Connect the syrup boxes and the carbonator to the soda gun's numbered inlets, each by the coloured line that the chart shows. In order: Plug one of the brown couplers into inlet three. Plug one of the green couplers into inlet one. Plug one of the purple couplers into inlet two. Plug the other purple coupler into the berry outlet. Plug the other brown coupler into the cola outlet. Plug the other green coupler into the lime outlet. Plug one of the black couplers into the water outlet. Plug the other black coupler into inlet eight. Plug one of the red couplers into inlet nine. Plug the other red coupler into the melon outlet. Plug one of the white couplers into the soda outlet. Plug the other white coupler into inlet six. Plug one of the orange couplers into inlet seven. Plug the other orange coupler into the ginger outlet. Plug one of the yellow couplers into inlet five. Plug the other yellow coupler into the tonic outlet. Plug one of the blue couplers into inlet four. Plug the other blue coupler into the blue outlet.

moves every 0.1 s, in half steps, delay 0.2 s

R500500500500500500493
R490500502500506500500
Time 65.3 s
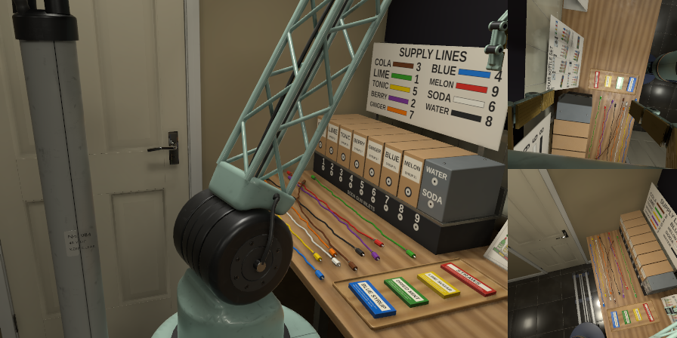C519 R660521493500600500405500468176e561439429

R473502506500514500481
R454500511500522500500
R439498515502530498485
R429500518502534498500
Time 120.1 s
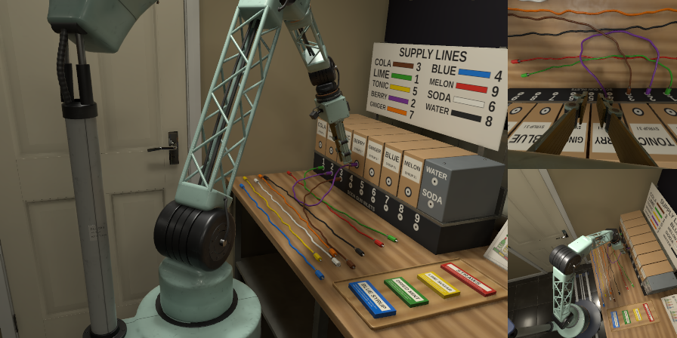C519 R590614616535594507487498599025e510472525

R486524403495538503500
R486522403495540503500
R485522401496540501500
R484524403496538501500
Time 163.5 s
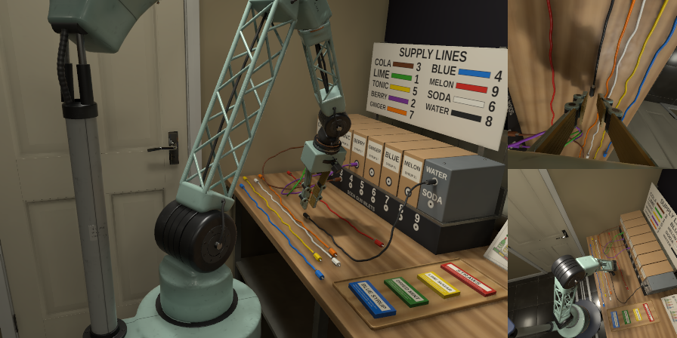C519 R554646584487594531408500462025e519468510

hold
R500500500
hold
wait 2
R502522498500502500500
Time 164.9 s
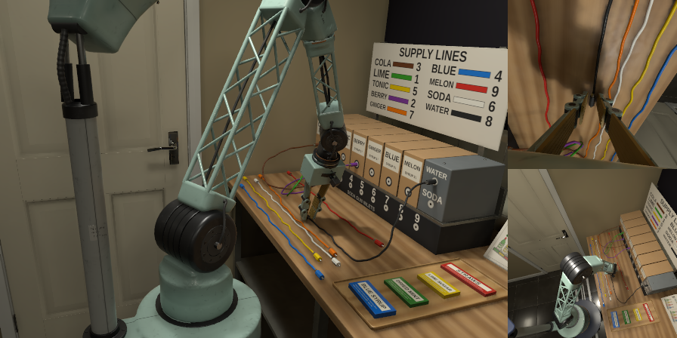C519 R554657584488594532406500466025e526474516

R500502500500500500475
hold
hold
hold
hold
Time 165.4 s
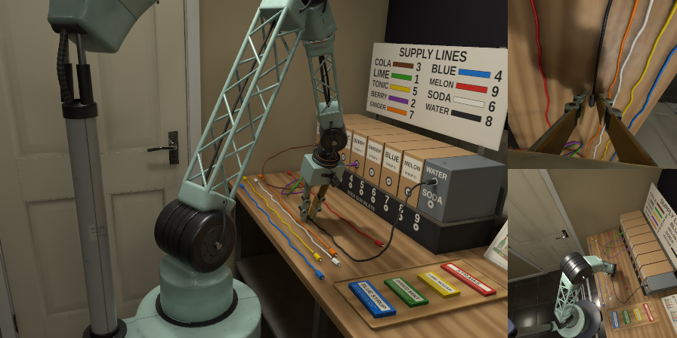C519 R554657584488594532406500466024e526473516

hold
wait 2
R500476502
R502448500500502500500
R507422493500508500500
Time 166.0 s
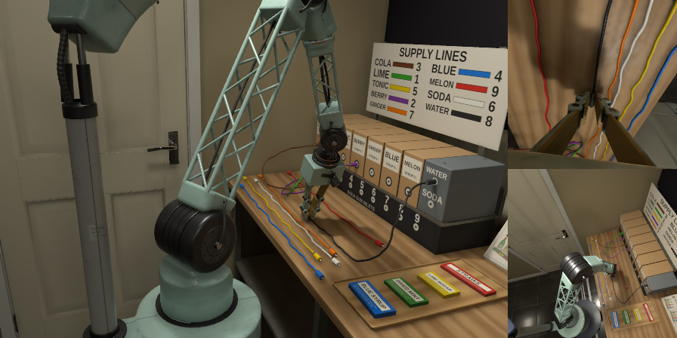C519 R554657584488594532406500466014e526474516

R516412490500516500500
R527416482500524502500
R536432477500532502500
R540448478500536500500
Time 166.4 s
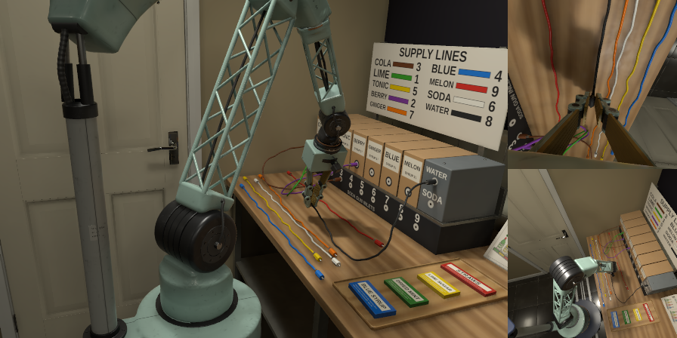C519 R556645583490594533405500470014e517466506

R540456478498538500500
R540466478498538500500
R538472477498536498500
R538478477498538498500
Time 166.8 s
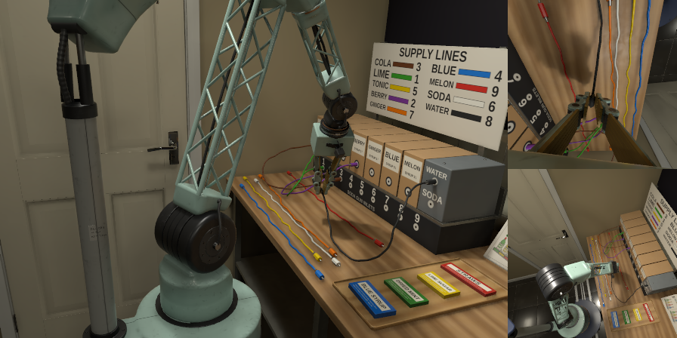C519 R564629578499594535400499498014e509461495

R540484478498538498500
R540488478498538498500
R540490478498538498500
R540492478498538498500
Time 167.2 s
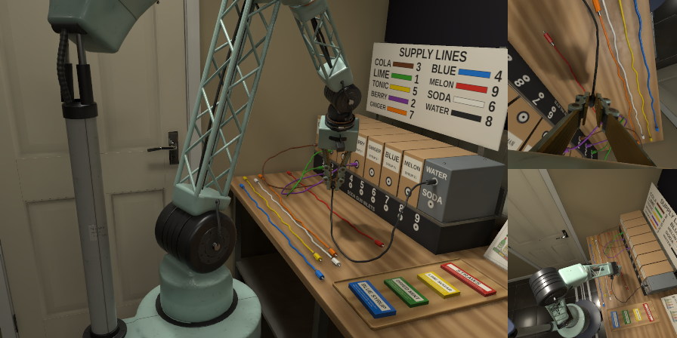C519 R573623573508594534404499527014e506458489

R540492478498536498500
R538492477496536499500
R540490478496538499500
R542490478498538498500
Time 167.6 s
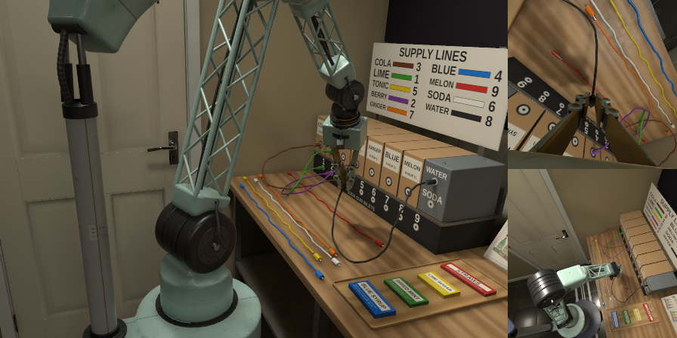C519 R582621568517594530415499553014e505458487

R540488478498538498500
R540486478498538498500
R540482478498538498500
R541480480498538498500
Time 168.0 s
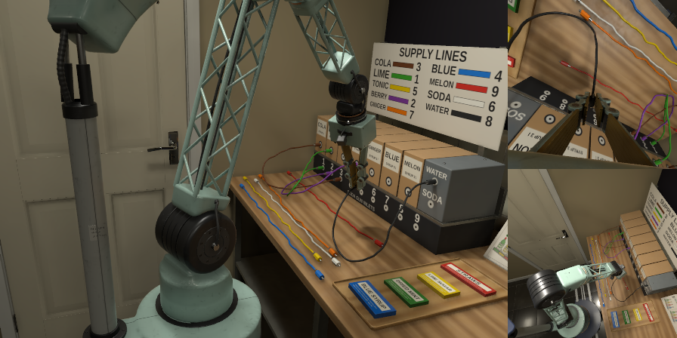C519 R590618563524594524433498574014e505458487

R543486482496538497500
R550516487496532497500
R555552496498524498500
R554582506498514498500
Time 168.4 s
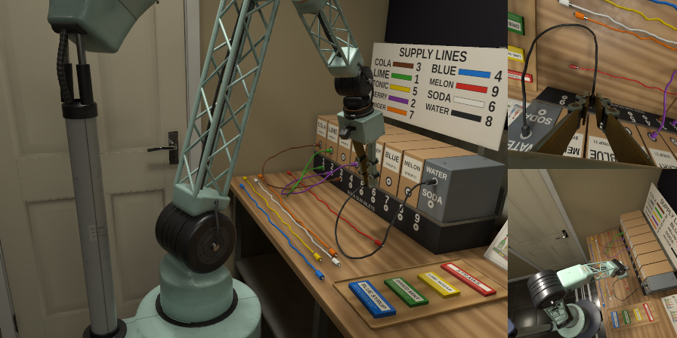C519 R599614559530594516457499590014e506458487

R543594511
R538598514
R537592512
R527568508
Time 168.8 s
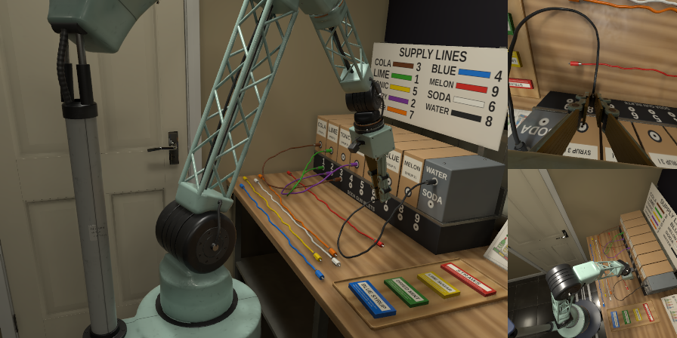C519 R610630559531594510468500595014e521465498

R515542506502500498500
R508520503
R504514501
R502508500
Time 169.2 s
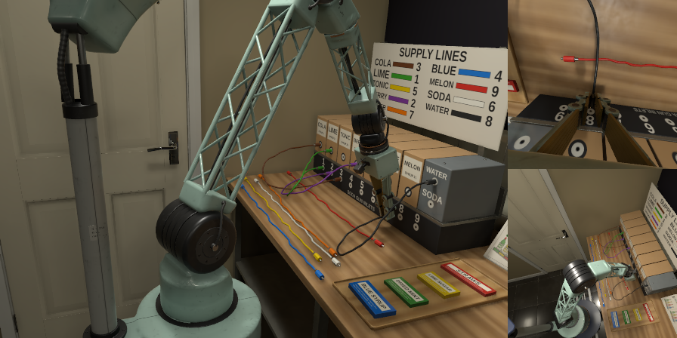C519 R617645561532594511469500595014e532472507

R502504502
hold
hold
hold
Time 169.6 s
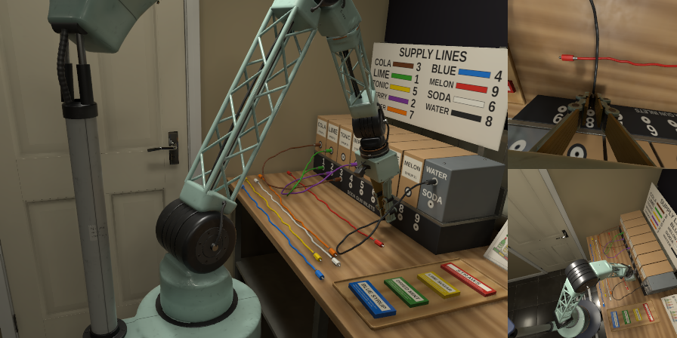C519 R617647561532594511469500595014e534473508

R514500504
R525500510
R523500510
R517498507
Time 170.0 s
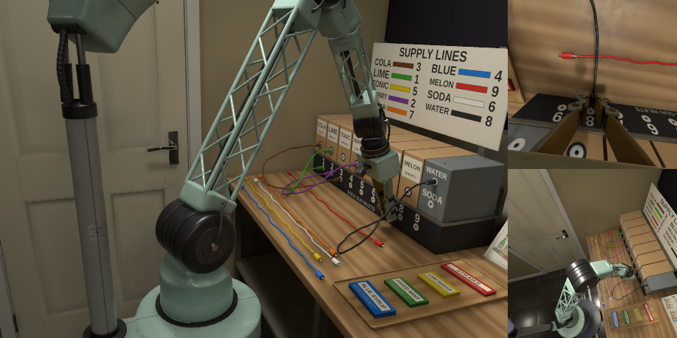C519 R619647562532594511469500595014e535474508

R514500504
R516502504
R517500505
R519500507
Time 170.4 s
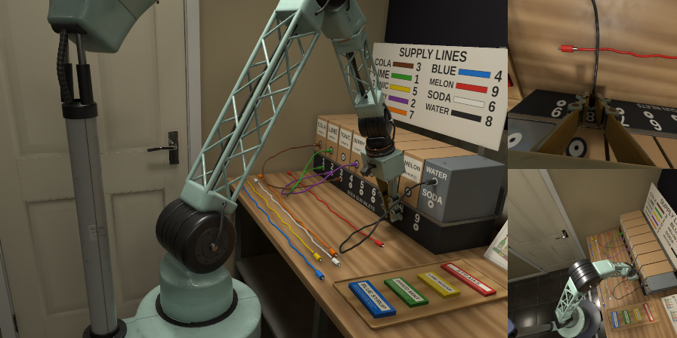C519 R622647563532594511468500595014e537475509

R517500507
R512500504
hold
hold
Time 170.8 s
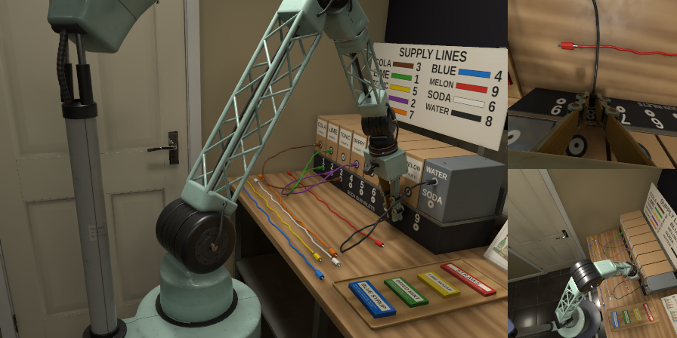C519 R624647564530595510468500595014e538476509

R504500501
R498500500
R496500497
hold
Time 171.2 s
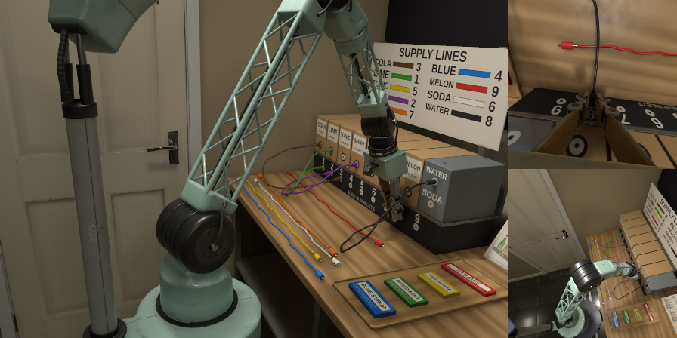C519 R624647564532594511469500595014e538476509

hold
hold
R498500498500500498500
hold
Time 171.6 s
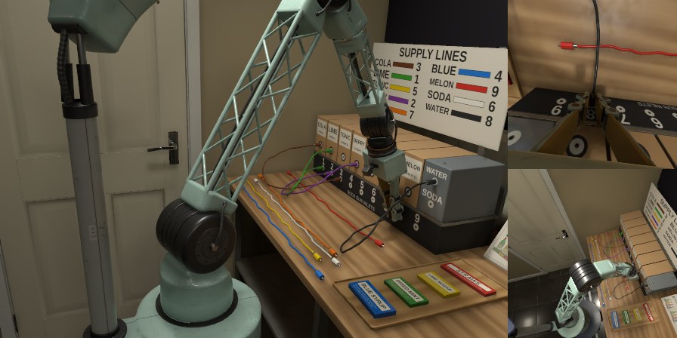C519 R624647564533594511469500595014e538476509

R500500500
R502502500500500498510
hold
hold
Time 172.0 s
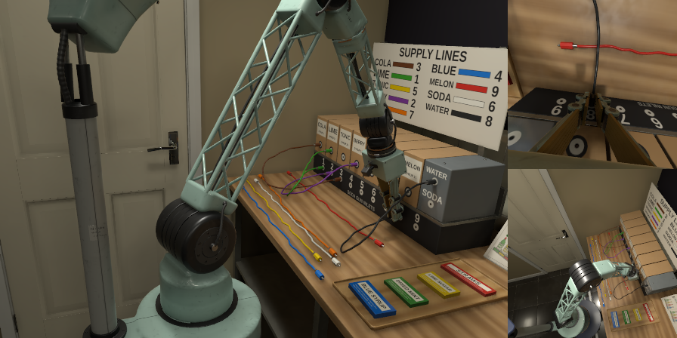C519 R624647564533594511468500595014e537476509

R502500500
hold
hold
R498498500
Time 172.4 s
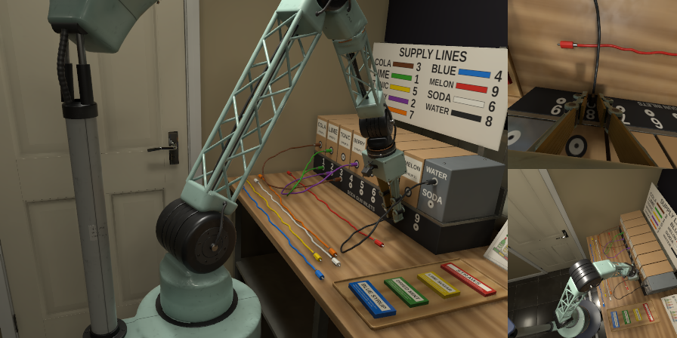C519 R624647564533594511468500595025e537476509

R490480497
R479456493
R466430487
R458416486
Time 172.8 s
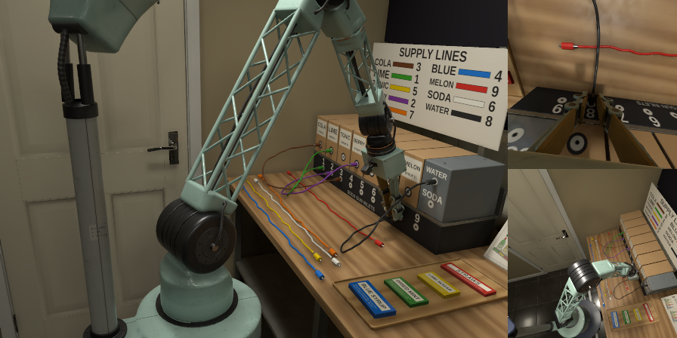C519 R623644563533594511468500595025e536475508

R452408485
R454408485498502502500
R456416483497510504500
R460434482499518504500
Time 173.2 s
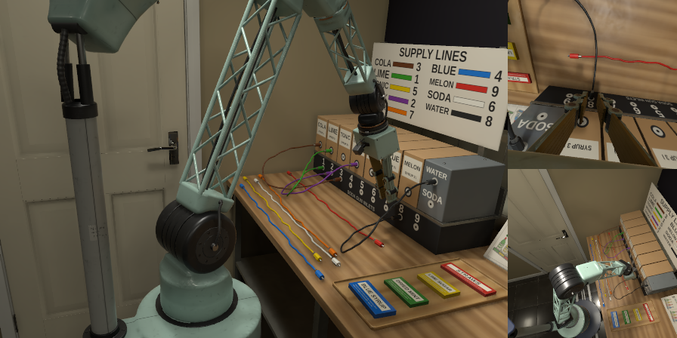C519 R613625560534593512468500595025e521465498

R474472484500526502500
R490506486498534502500
R498524490498538502500
R496524487498538502500
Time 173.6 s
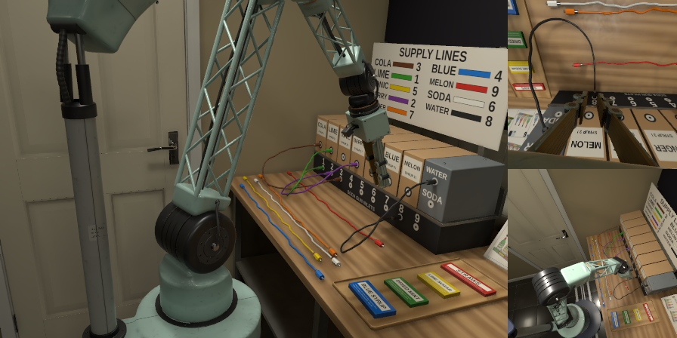C519 R606614556535594507483499599025e509459490

R496522487498536502500
R498524488498536500500
R496524485498538500500
R496524487500538500500
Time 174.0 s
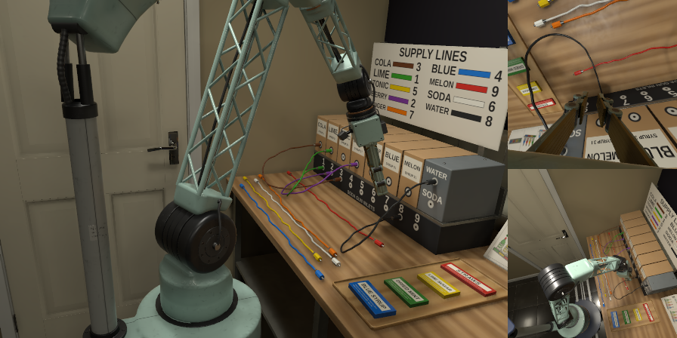C519 R605619554534594496512500599025e512461496

R496524489500536500500
R494524487498536502500
R496524487498536500500
R498524488500536500500
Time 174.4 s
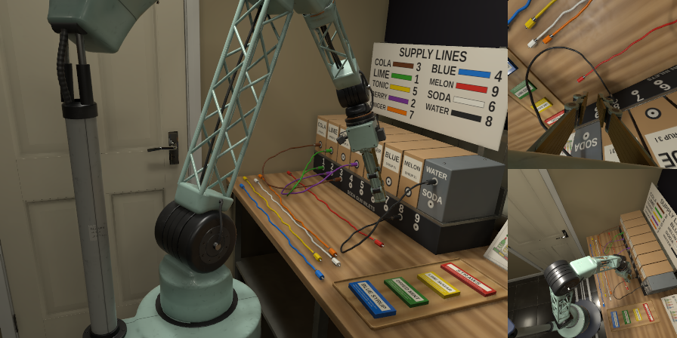C519 R604625551532594487540499592025e515464501

R496522487500536500500
R498524488500536500500
R494522487498536502500
R496524487498536502500
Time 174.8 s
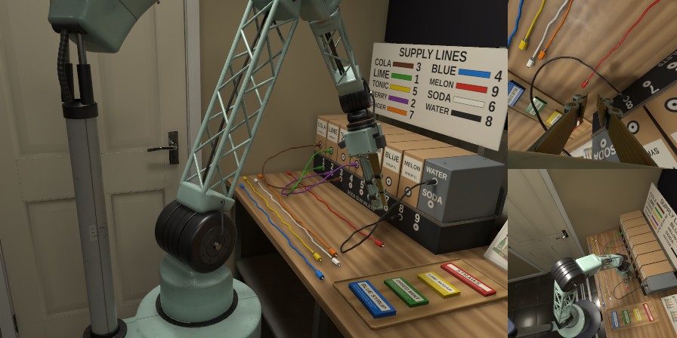C519 R604630548527594479564499577025e520467506

R496524487500536500500
R496526485500536500500
R498536484500534500500
R501546482500528500500
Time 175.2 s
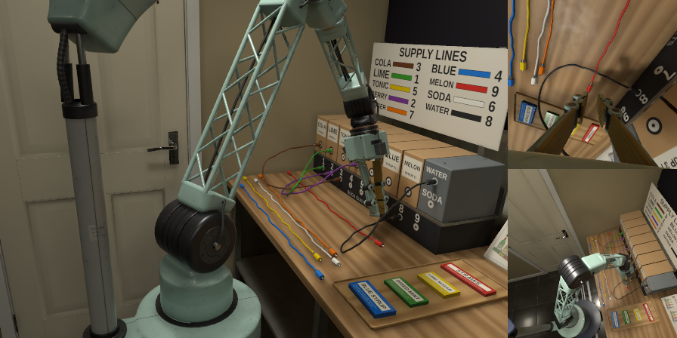C519 R603635545519594472583500556025e526471511

R502544484500516500500
R504532488
R501522492500500500500
R501514496
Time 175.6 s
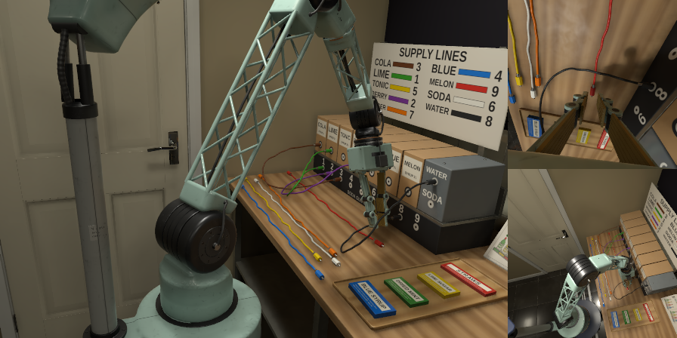C519 R603644542514594469591500541025e533476515

R500506498
hold
hold
hold
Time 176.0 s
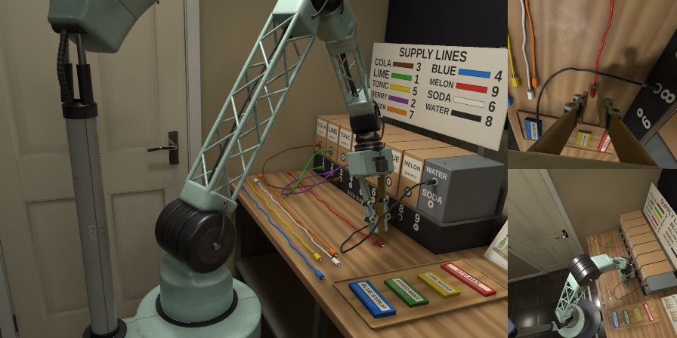C519 R603647541514594469591500541025e535477516

hold
R502522500
R502544500500502500500
R502548500
R500536498500502500500
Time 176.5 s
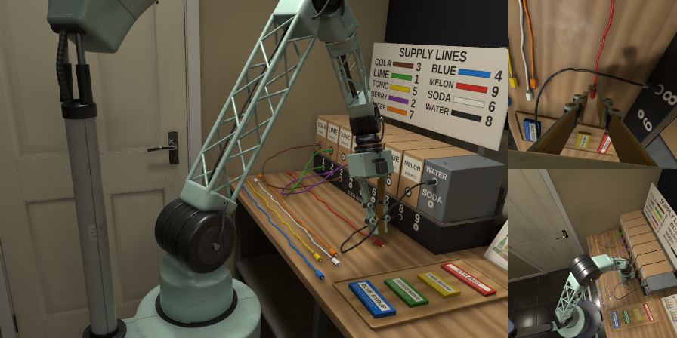C519 R603650541514594469591500541025e536478517

R500522500
R500512500
R498502500
R500502500500500500475
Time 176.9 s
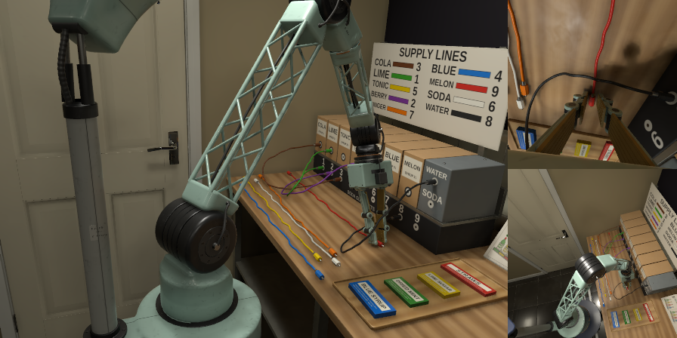C519 R604657541513594468592500539025e541482521

hold
hold
hold
hold
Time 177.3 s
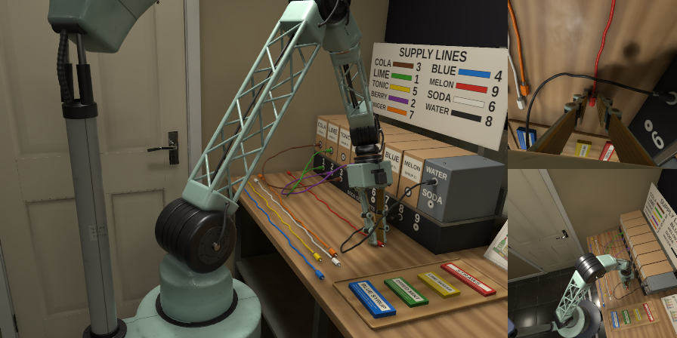C519 R604657541513594468592500539020e541482521

hold
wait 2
R500476500
R493452503
R466436511
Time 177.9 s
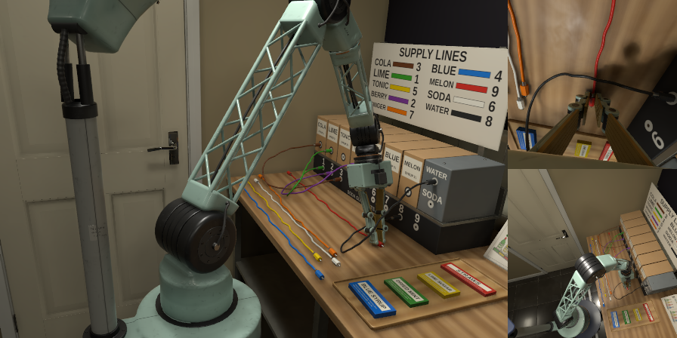C519 R603657541513594468592500539014e541482521

R445432516500500500500
R453416503
R478404487
R500398474
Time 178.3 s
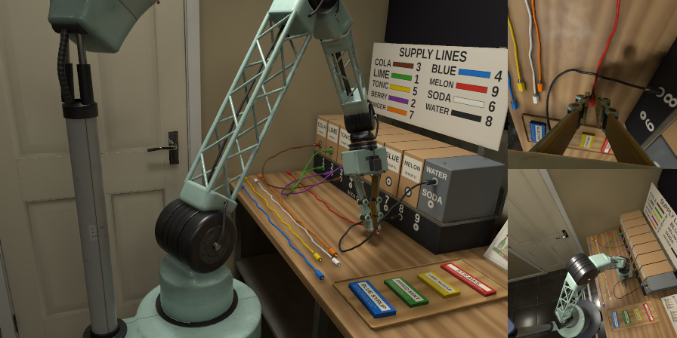C519 R597644543515594469592499540014e530475515

R511398469
R515400466
R515398466
R516398464
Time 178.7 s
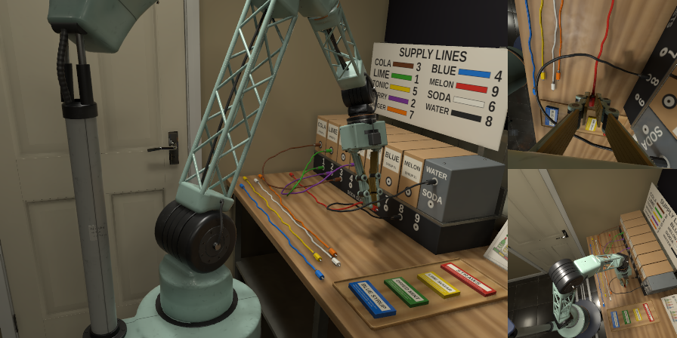C519 R595622538514594470592499540014e518465502

R517398466
R517398468
R515398466
R515398466
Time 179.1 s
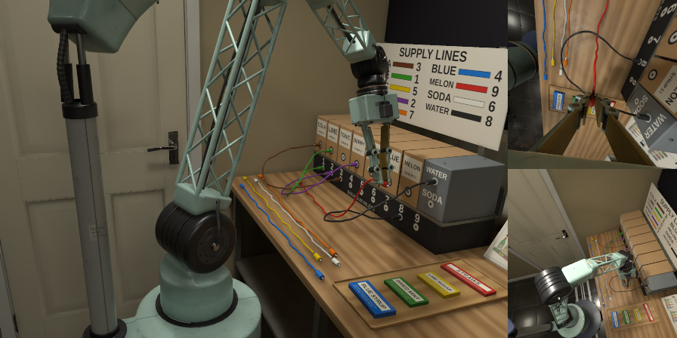C519 R598600531514595470592499540014e509459490

R517398466
R517398466
R517398466
R515400466
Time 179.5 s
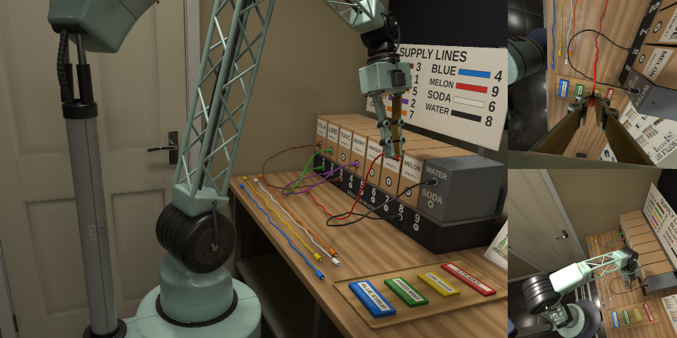C519 R601577523514595470592499540014e502456481

R515400466
R517398466
R517398468
R516400472496494501500
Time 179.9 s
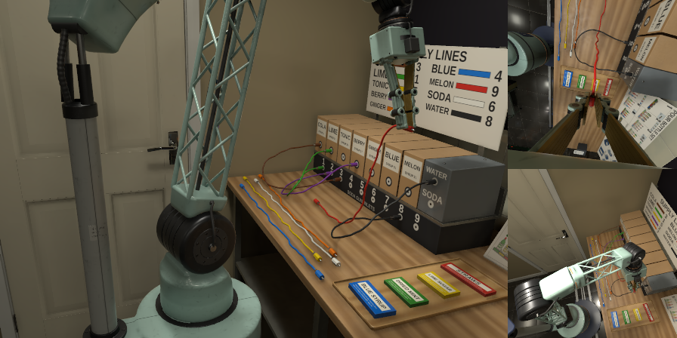C519 R604554516514594470592499540014e497454475

R513408480496486499500
R508440501494478499500
R503476521494468499500
R503496533496464501500
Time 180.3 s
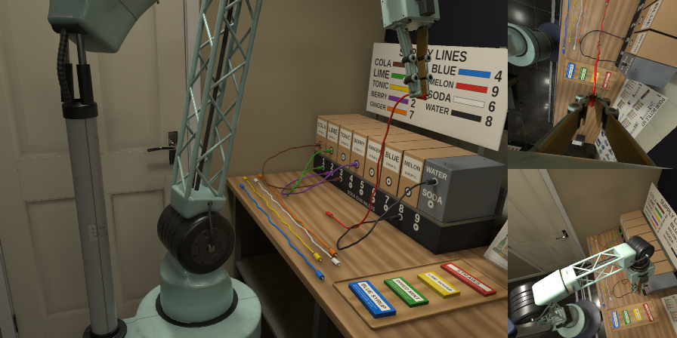C519 R607533510515595471589499545014e494454472

R499500534498462502500
R499500532500462502500
R499500532500464502500
R499500532498464502500
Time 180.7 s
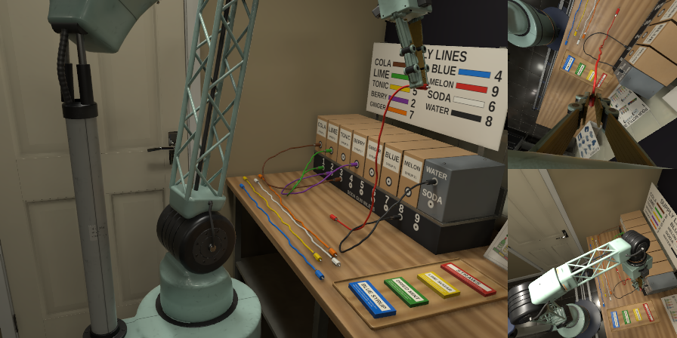C519 R607530516521594472575503566014e492453472

R499500532498462502500
R497500532498462502500
R499502530498464502500
R499508532498464502500
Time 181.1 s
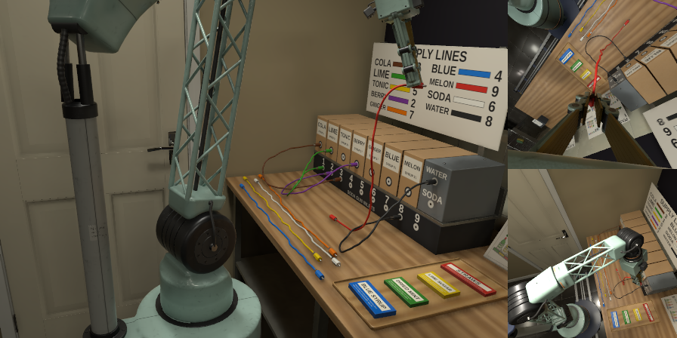C519 R607530524527593476553506585014e490453472

R499520534498464502500
R497540532498464502500
R499558530496464501500
R499578530496464501500
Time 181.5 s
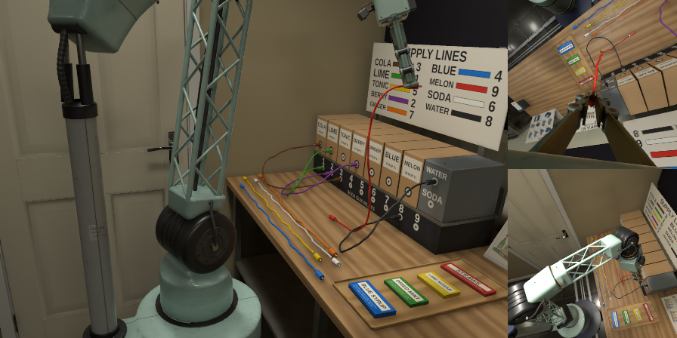C519 R607532531532593482527510596014e488453472

R498596528498468502500
R498604524498474502500
R497606518500478500500
R500606516500480500500
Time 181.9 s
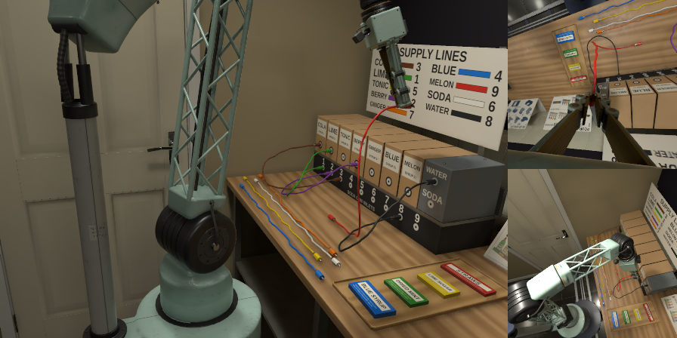C519 R607546537535593485504515599014e489453473

R498606514500482500500
R498608514500486500500
R498606512500486500500
R498606512500486500500
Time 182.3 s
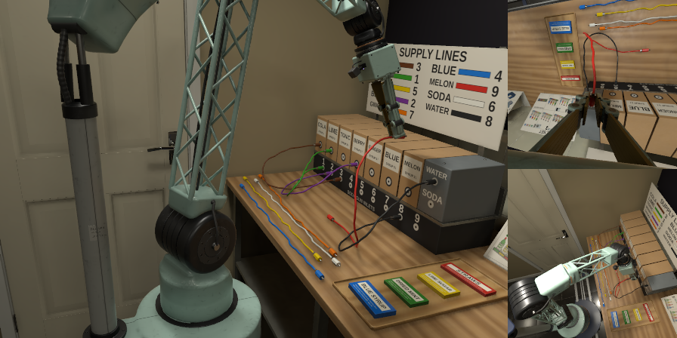C519 R607572541537592488486518597014e493454477

R500608510498486502500
R500608510498486502500
R507608509500488500500
R516604504500492500500
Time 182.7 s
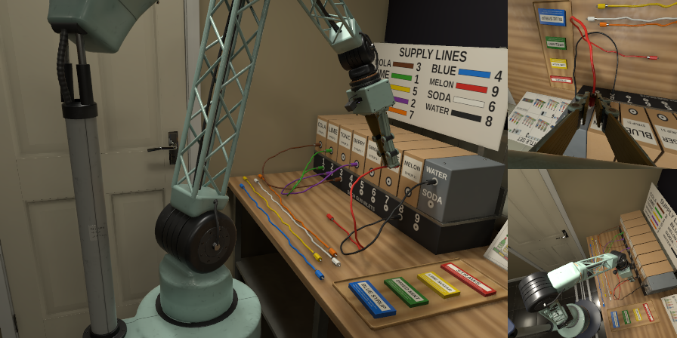C519 R607596544538592490476520595014e500456485

R528602500502494500500
R539600496
R544596492
R548594493
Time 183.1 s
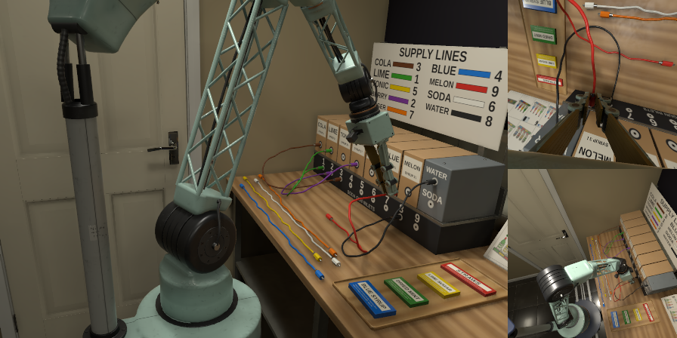C519 R610620545538592491470521593014e513462495

R543586494
R533564495
R521538497501500496500
R510518498
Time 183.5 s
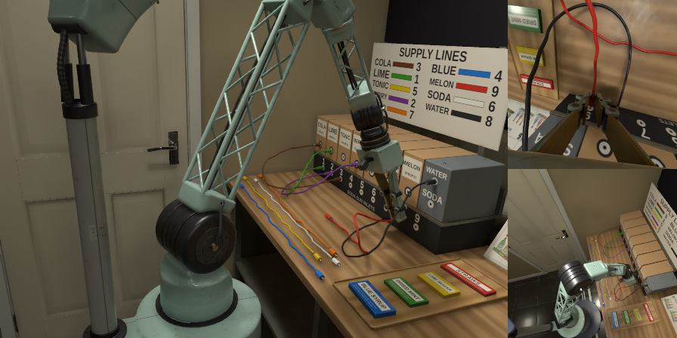C519 R620641544537592492469521593014e530471504

R508512499
R504506499
R502502498
hold
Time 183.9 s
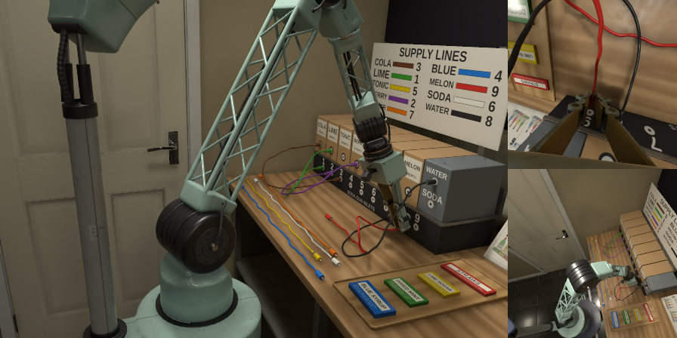C519 R623647544539592492469521593014e535474507

hold
hold
hold
hold
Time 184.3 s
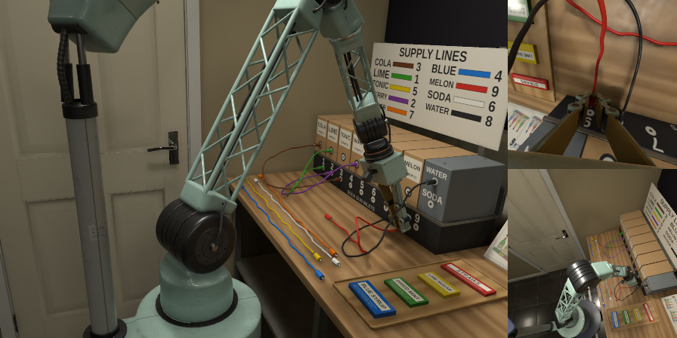C519 R623647544539592492469521593014e535474507

hold
hold
hold
hold
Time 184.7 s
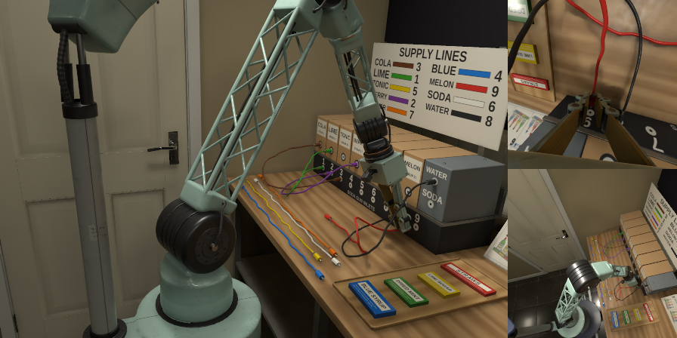C519 R623647544539592492469521593014e535474507

hold
R514500504
R527500508
R527500508
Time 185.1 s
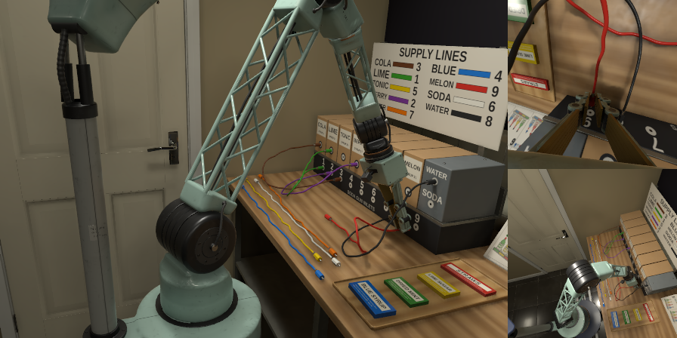C519 R623647544539592492469521593014e535474507

R519500507
R515500506
R516500504
R517500505
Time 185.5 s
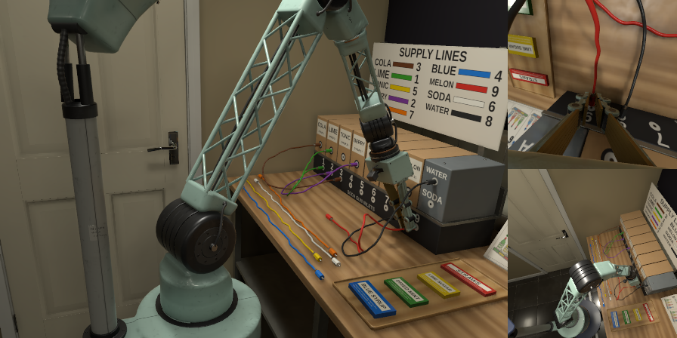C519 R628647545538592492469521593014e538476508

R521500507
hold
hold
hold
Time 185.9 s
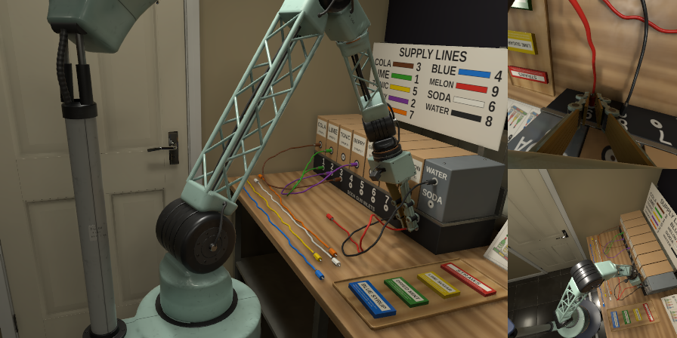C519 R630647546538592492469521593014e540477509

R504500501
R498500500
R496500497
hold
